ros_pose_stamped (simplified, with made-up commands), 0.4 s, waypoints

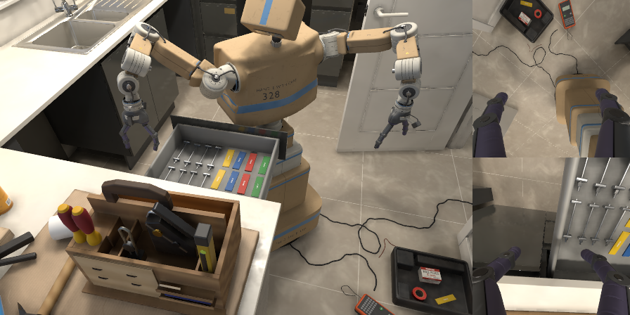R 95 -607 931, 18 -11 -98, 64 77 3, 90, tips 0 -54 146, 0 53 147. L 453 279 826, 0 0 -100, 0 -100 0, 126, tips 0 75 146, 0 -74 147. Camera 1066 -712 1738, -64 32 -70, 48 88 -4
right_pose: {position: {x: 0.0947, y: -0.6067, z: 0.9313}, orientation: {x: 0.340, y: 0.935, z: -0.021, w: 0.102}}
right_gripper: {position: 0.0896}
right_thumb: {thumb_x: 0.0000, thumb_y: -0.0536, thumb_z: 0.1461}
right_index: {index_x: 0.0000, index_y: 0.0526, index_z: 0.1468}
left_pose: {position: {x: 0.4528, y: 0.2793, z: 0.8261}, orientation: {x: -1.000, y: 0.000, z: 0.000, w: 0.001}}
left_gripper: {position: 0.1261}
left_thumb: {thumb_x: 0.0000, thumb_y: 0.0746, thumb_z: 0.1460}
left_index: {index_x: 0.0000, index_y: -0.0740, index_z: 0.1466}

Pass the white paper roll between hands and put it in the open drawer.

right_pose: {position: {x: 0.1666, y: -0.7311, z: 0.9930}, orientation: {x: 0.237, y: 0.920, z: -0.070, w: 0.304}}
right_gripper: {position: 0.0901}
right_thumb: {thumb_x: 0.0000, thumb_y: -0.0532, thumb_z: 0.1459}
right_index: {index_x: 0.0000, index_y: 0.0534, index_z: 0.1464}
left_pose: {position: {x: 0.4529, y: 0.2793, z: 0.8261}, orientation: {x: -1.000, y: 0.000, z: 0.000, w: 0.000}}
